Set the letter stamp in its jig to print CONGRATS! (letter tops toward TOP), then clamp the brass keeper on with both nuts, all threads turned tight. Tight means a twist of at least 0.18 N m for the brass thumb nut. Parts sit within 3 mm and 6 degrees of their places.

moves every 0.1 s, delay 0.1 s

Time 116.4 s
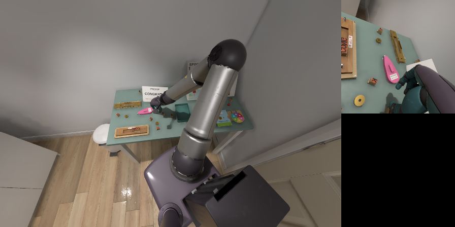C556 R476669379504600504416501554016t515525624i515569625m506543574r490540566l479540559e542546334 E468556

R517524512497490503500
R509520505499495501500e507519513
R503512500
hold
hold
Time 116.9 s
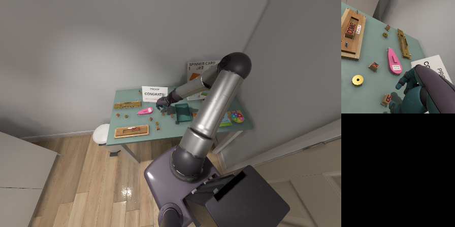C556 R484677384500600500409500541016t515525624i515569625m506543574r490540566l479540559e552557340 E468556

hold
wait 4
R499499499
hold
hold
hold
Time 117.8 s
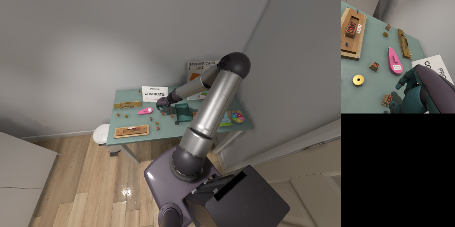C556 R483678384500600500409500541016t515525624i515569625m506543574r490540566l479540559e552557340 E468556

R501503499
R501506499
R501511499
R501514500500501500500
R502516500
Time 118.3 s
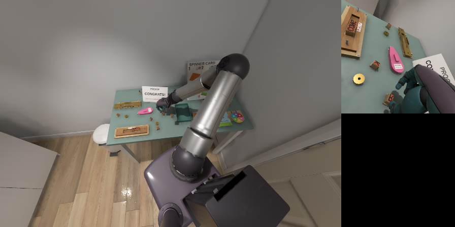C556 R483680384500600500409500541016t515525624i515569625m506543574r490540566l479540559e552558341 E468556

R502516499
R502514499
R501511499500500500500e499508506
Re497504504
hold
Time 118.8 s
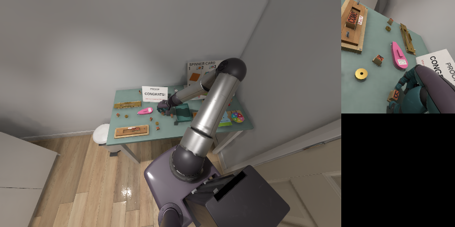C556 R484687384500600500409500542016t515525624i515569625m506543574r490540566l479540559e553564345 E468556

R500500499
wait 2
Rt500504500i499497500
hold
Ri500497500
Rt500503500i500496500
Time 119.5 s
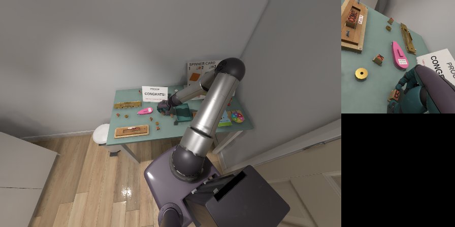C556 R484687384500600500409500542012t515528624i515567625m506543574r490540566l479540559e553564345 E468556

hold
Rt500503500i500496500
Ri500496500
Rt500503500i500498500
Rt500502499i500497499
Rt501506498i501493498m500500498r500501498l500500498
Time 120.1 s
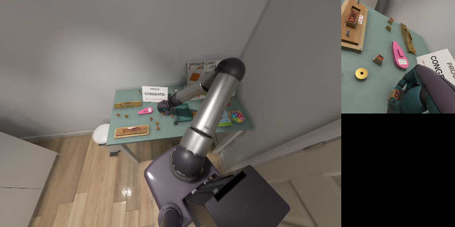C556 R484687384500600500409500542007t515531624i515563626m506543574r490540566l479540559e553564345 E468556

R500498499t501510497i502489497m500500497r500500497
R500493499l501500497
R500485499t501510497m500500497r500500497
R500473498m500500497r500500497l501501498e483470486
R498462497500497500500m500500497l500500498e471458480
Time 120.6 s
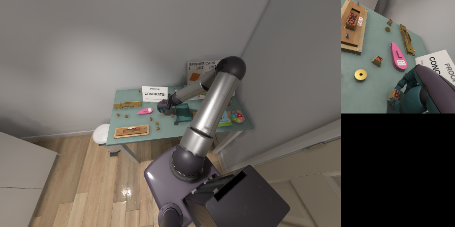C556 R484684384500600500409500542006t515532624i516562625m506544570r490540562l479540556e553562344 E468556

R491457493500490499500i501490497m500500497r500500497l500500498e457452478
R481458487499480498500e448456480
R469465479499467497500m500500497r500501497l500501498e440465486
R460472472499456496500e436476491
R453478467500449496500m500500497r500501498l500501498e431484495
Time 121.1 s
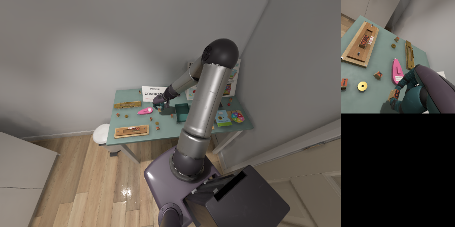C556 R475667378503600500400503509006t515532624i515562625m506544566r490541558l478541553e530543336 E468556

R451483464500446496500e428490494
R450486463501445496500e426494493
R450490463502444496500m500501498r500501499l500501499e425499489
R450492463503444496500e426503485
R451496463503444496500e426507480
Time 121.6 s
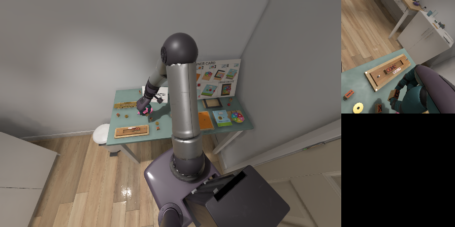C556 R454661363507600507425510434006t515532624i515562625m506545563r490542557l478542551e499540332 E468556

R451499463503444497500r499501499e428510475
R452502463503445498500e429513470
R455507466504450499500e435515468
R461513470504456499500e441518468
R473522478503468499500e450521474
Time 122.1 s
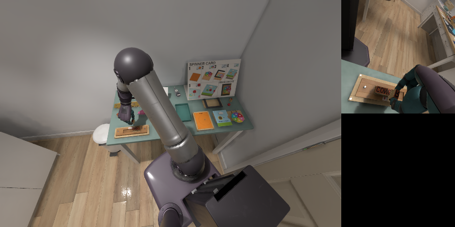C556 R434663349501599516493516401006t515532624i515562625m506545562r490542556l478542551e471545320 E468556

R484529486501479499500e457524481
R493534493501490500500e465525489
R498534497e472524494
R500528499e481520499
R501520500
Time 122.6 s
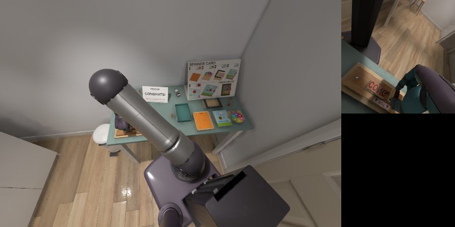C556 R430676346498599517512517402006t515532624i515562625m506545562r490542556l478542551e456555315 E468556

R502511500
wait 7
R502499500
hold
hold
R502501501498501500500
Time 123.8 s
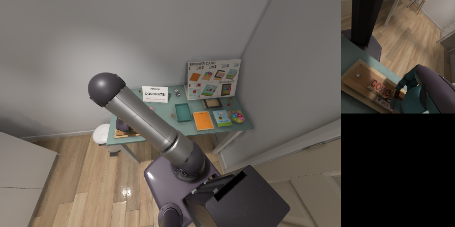C556 R430679346498598517512517402006t515532624i515562625m506545562r490542556l478542551e455557315 E468556

R503503502497501500500
R503504502497501500500
R502504500
R502503498
R501502497499500501500
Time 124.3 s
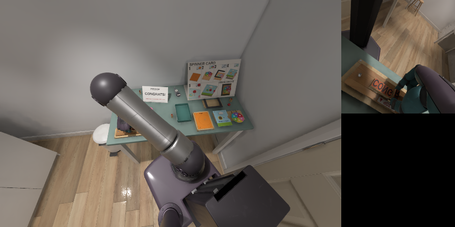C556 R430680346498599514511514402006t515532624i515562625m506545562r490542556l478542551e455559317 E468556

R501502499495500500500
R501503502490500499500
R502504505487500498500
R504504506486500498500
R504503505
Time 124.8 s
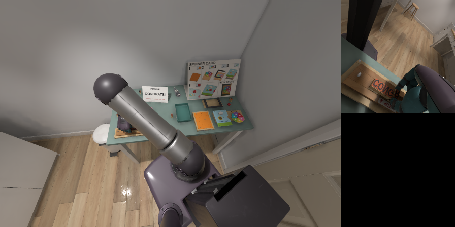C556 R430682346500600503511503401006t515532624i515562625m506545562r490542556l478542551e454564323 E468556

R503502502495500500500
hold
hold
R501500500
hold
hold
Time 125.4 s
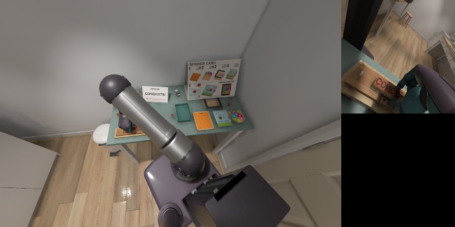C556 R431683347500600497511497401007t515532624i515563625m506545562r490542556l478542551e454567326 E468556

Rt501505499i501495498
Rt499500500i500499500
Rt500498500i500502500
Rt500496500i500504500
hold
Rt500498500
Rt500498500i500502500m500499505r500500503l501498503
Rm500499506r500499504l500499503
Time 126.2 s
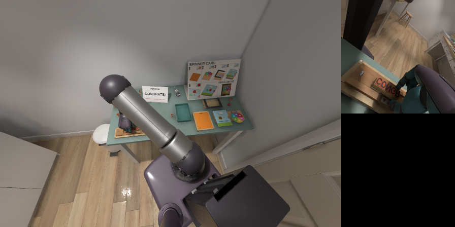C556 R431683347500600497511497401013t515528624i515567625m506545562r490542556l478542551e454567326 E468556

Rt500498501m500500506r500498507l500499504
Rm500500504r500500504l500499502
Rr500500504l501498504
Rm500500502r500500502l501499504
R501495500m500500502r500500502l501499503
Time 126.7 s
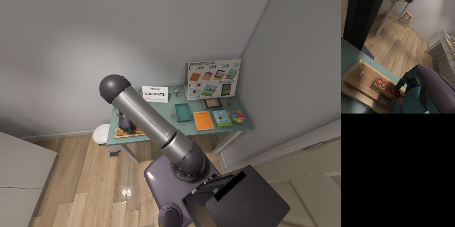C556 R431683347500600497511497401015t515526624i515568625m506543570r490541563l478539557e454567326 E468556

R501488500m500500502r500500502
R505478501500502500500m500500502l500500501
R510468503500504500500m500500502r500499501
R524465508500510500500m500500502
R541468514500517501500m500500502
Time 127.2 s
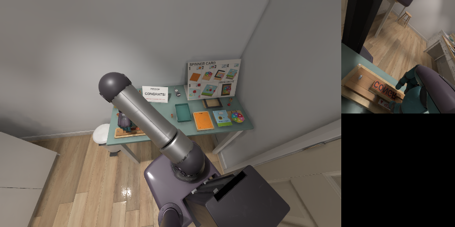C556 R433675347500600497508497400015t515526625i515568625m506543573r490541566l478539559e458560324 E468556

R559476520500524501500
R572483525500530501500
R578488527500533501500
R581491528500534501500
R581492528501535500500e543488521
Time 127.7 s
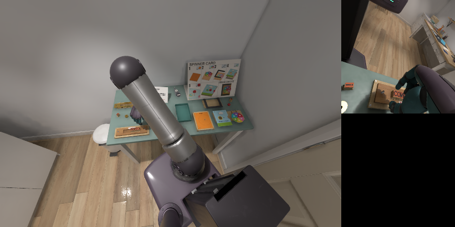C556 R455667356498600498475497403015t515526625i515568625m506543574r490540566l478539560e470551327 E468556

R582493529501535500500
R582493529501535500500
R582494528501534501500
R581495528501534500500
R581497528501534500500
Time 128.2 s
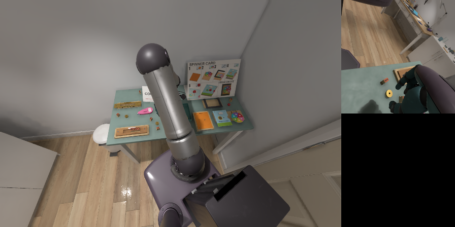C556 R493664369496600500426497432015t515526625i515568625m506543574r490540566l478539560e492548338 E468556

R581497528501535500500
R581498527501535500500
R581499528501535500500
R581500527501534499500
R581501528502534499500
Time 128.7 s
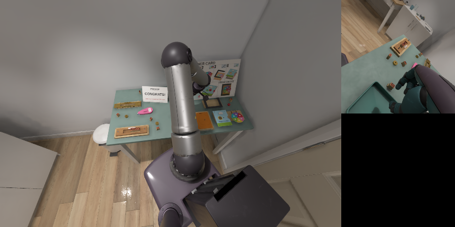C556 R524663381497600503404497473015t515526625i515568625m506543574r490540566l478539560e506552346 E468556

R580501527502535499500
R580502528502535499500
R580503528501535499500
R580504528501535499500
R580504528501535499500
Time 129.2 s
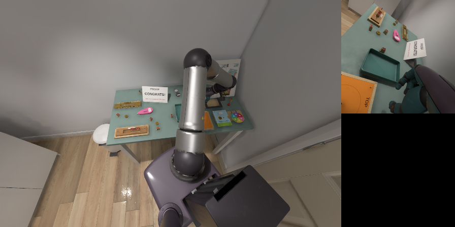C556 R562664394500600505404499529015t515526625i515568625m506543574r490540566l478539560e529563353 E468556

R579505528502535498500
R579506528502535498500
R579507529502535498500
R579508529501535498500e541531498
R577509528501534498500
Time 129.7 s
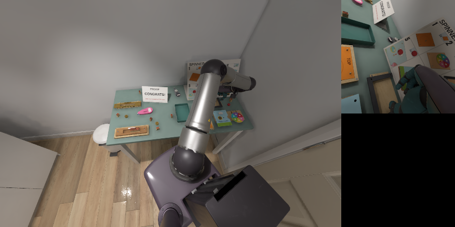C556 R593667405504600505428499569015t515526625i515568625m506543574r490540566l478539560e544573355 E468556

R574511528501533498500
R564514524501528498500
R549520519501522498500
R530522513501514498500
R514520507
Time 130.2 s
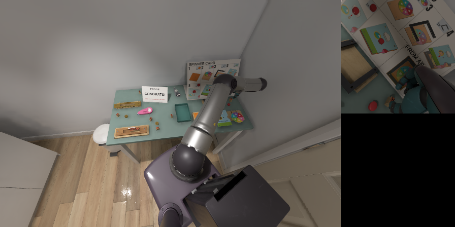C556 R625673416507600502467501595015t515526625i515568625m506543574r490540566l478539560e561592353 E468556

R504514503501503499500
hold
R499503500
hold
hold
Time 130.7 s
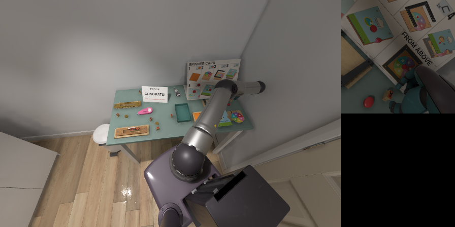C556 R627678418508600502472500596015t515526625i515568625m506543574r490540566l478539560e562595353 E468556

hold
hold
hold
R498498498
hold
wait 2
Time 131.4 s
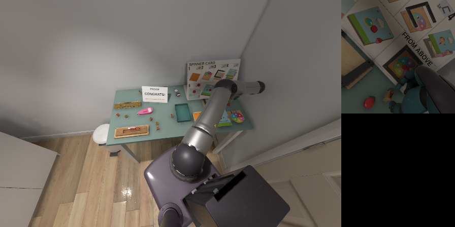C556 R627678418508600502472500596015t515526625i515568625m506543574r490540566l478539560e561594353 E468556

R499500499
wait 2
R500502501
R501506503
R501514504
R501519504501500499500
R500520502
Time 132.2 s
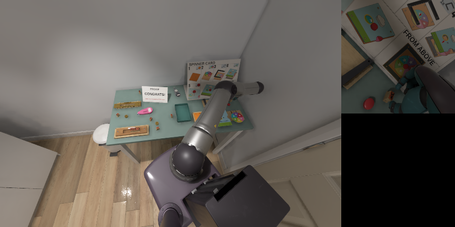C556 R627682419508600502472500596015t515526625i515568625m506543574r490540566l478539560e563598353 E468556

R499516500
R499509499
hold
hold
hold
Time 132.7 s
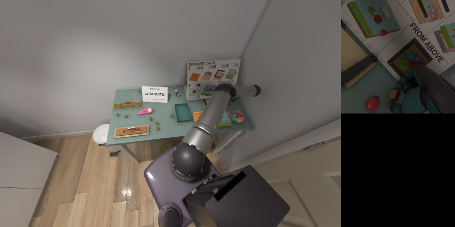C556 R627687420509600503472500596015t515526625i515568625m506543574r490540566l478539560e563601353 E468556

Rt501506500i500496500
hold
Rt500506500i500496500
Rt500505500i500496500
R500499499t500505500i500495500
Rt500502499i500498499
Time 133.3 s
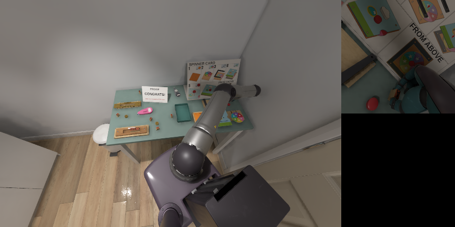C556 R627687420509600503472500596006t515532625i515564626m506543574r490540566l478539560e563601353 E468556

Rt501506498i501494498m500500499r500500499l501500499
Rt501511496i502490496m500500497r500500497l501500497
R500498499
R499492499t501511496i501489497m500500497r500500497
R499483499500499500500t501511497m500500497r500500497l501501497
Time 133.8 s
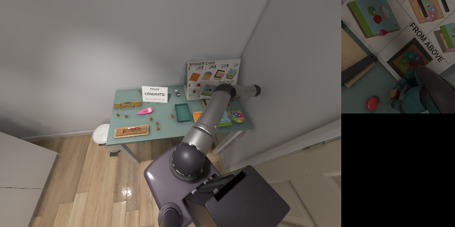C556 R627687420509600503472500596005t515533624i516563625m506543571r490540563l479539557e563600353 E468556

R498469498m500500497
R494460497500497500500m500500497r500500497
R482456493499493500500m500500497r500501497l500500498
R467461487499486500500
R449470479498478500500m500500497r500501497l500500498
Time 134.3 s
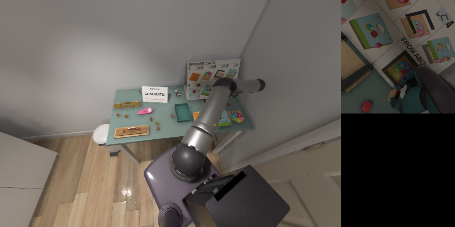C556 R622672418509600503464500593005t515533624i515563625m507544567r490541559l479540553e558589354 E468556

R434478474498472500500
R424484470498468499500e459456502
R420487469498466499500m500501498r500501499l500501499
R419489468498466499500
R419490468498465499500
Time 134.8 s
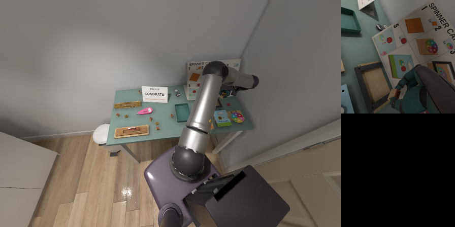C556 R592664406509599505427503569005t515533624i515563625m507544563r490542556l478541551e540570355 E468556

R419490468498465499500t500511497m500501499r499501499l500501500
R419490468498465499500
R419491468498466499500
R420492468498466499500
R420494468499465499500e456473480
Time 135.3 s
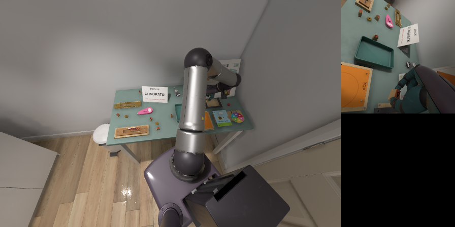C556 R558661394509599508403506525006t515533624i515563625m507545562r490543556l478542551e520557350 E468556

R419494468499465499500
R419495468499465499500
R419496468499465498500
R420497467500465498500
R420497468500466498500
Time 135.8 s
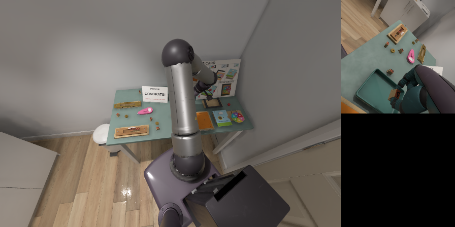C556 R524659381506599511404509474006t515533624i515563625m507545562r490543556l478542551e501546339 E468556

R420498468500466499500
R421499468500466499500
R421500468501466499500
R422500469501466499500
R421501468501466499500
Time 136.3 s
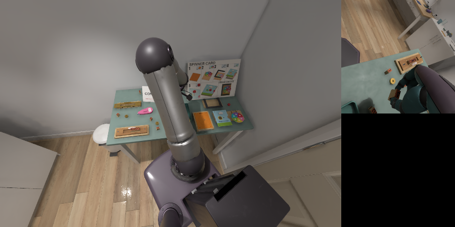C556 R489658368502599515429512431006t515533624i515563625m507545562r490543556l478542551e486540325 E468556

R421502469502466499500
R421503469502466499500
R422504469502466500500
R422504469501466500500
R424506469501466500500e471511486
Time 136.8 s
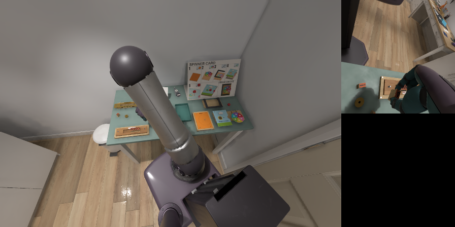C556 R455660355496599517472515405006t515533624i515563625m507545562r490543556l478542551e474541315 E468556

R427508471502468500500
R435512474502472500500
R450519480501478501500
R467527486501485501500
R484534493
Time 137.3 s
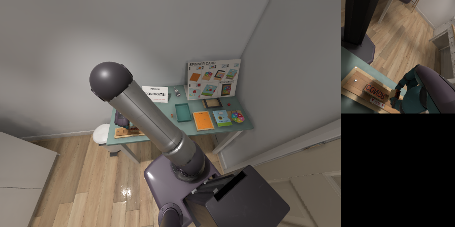C555 R430665345490598516509517402006t515533624i515563625m507545562r490543556l478542551e464546311 E468556

R494536497
R500530499
R502522500
R502512500
hold
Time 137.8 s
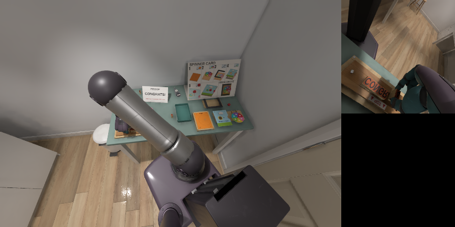C556 R427679344489598516513517402006t515533624i515563625m507545562r490543556l478542551e456555315 E468556

hold
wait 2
Rt502511497r500501500
R502499500
R503499500
hold
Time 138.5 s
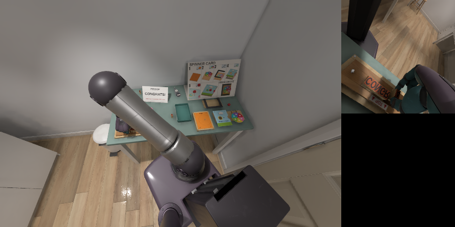C556 R427679344489598516513517402006t515533624i515563625m507545562r490543556l478542551e456556315 E468556

hold
hold
R501500504
R500501507499500500500
R501502507
R502503504
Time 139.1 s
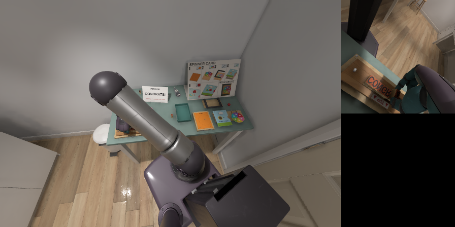C556 R427679345489598515513517402006t515533624i515563625m507545562r490543556l478542551e456556316 E468556

R502504500
R501504499
R501503497
R501502497
R502502499495499500500
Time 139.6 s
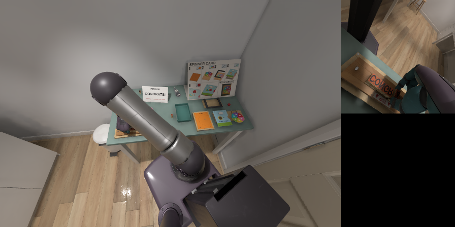C556 R428681345489598515513516402006t515533624i515563625m507545562r490543556l478542551e455558317 E468556

R501502502491500499500
R502504505487500498500
R503505505486500498500
R503504504490500499500
hold
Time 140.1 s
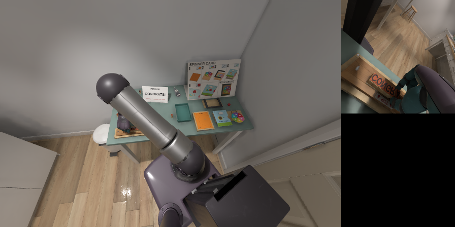C556 R428683346491600499513500401006t515533624i515563625m507545562r490543556l478542551e455565324 E468556

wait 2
Rt500508498i501492498
Rt500503499i500497499
Rt500499500i500501500
Rt500497500i500503500
Rt500495500i500505500
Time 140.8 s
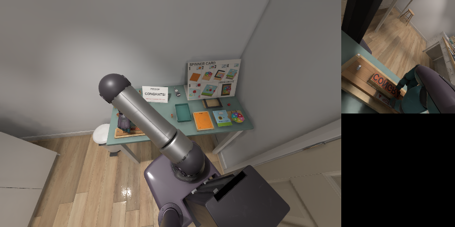C556 R428683346491600498513499401008t515532625i515565625m507545562r490543556l478542551e455565325 E468556

hold
Rt500495500i500501500m500499503r500498502l500499502
Rm500498507r500498504l501498503
Rt500498500i500499500m500499508r500498507l501498506
Rm500498505l500500504
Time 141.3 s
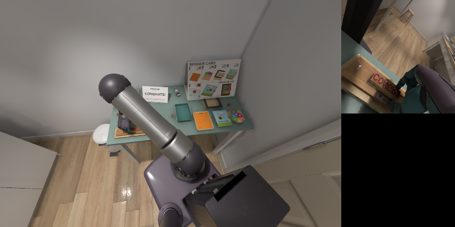C556 R428683346491600498513499401015t515526624i515568625m507544567r490541559l478540554e455565325 E468556

Rm500499504l500500503
Rm500500502r500500502l500500502
R501498500m500500502r500500502
R501493500m499501502r500500502
R501485500l501500501
R500474501500503500500
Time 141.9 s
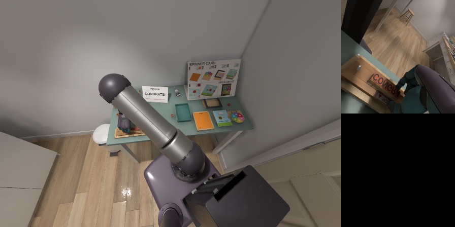C556 R428682347491600498513499401015t515525624i515568625m506543573r490541565l478540558e455564324 E468556

R499467502500508500500m500501501
R496467506500519499500l500499501
R493473509500531499500m500500501e516482500
R489482513499543499500
R486488516499551499500
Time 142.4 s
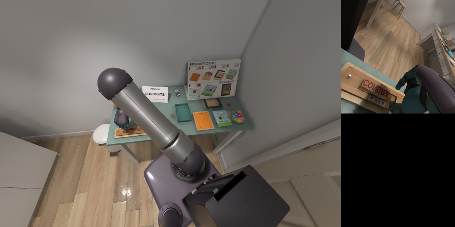C556 R426670349492600501488500401015t515525624i515568625m506543574r490541566l478539560e461556323 E468556

R485493517499555499500
R484494517500556499500
R485495517500557499500
R485496517500557500500
R485497518499557500500
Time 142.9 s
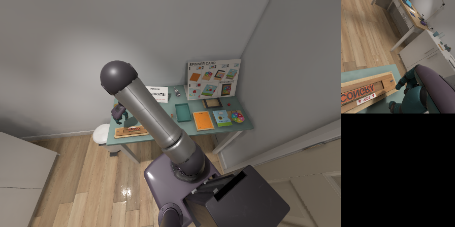C556 R419667356496600504420500440015t515525624i515568625m506543574r490541566l478539560e465550319 E468556

R485498518499557500500
R485498518499557500500
R485498518500557500500
R485499518500557500500
R485500517500555500500
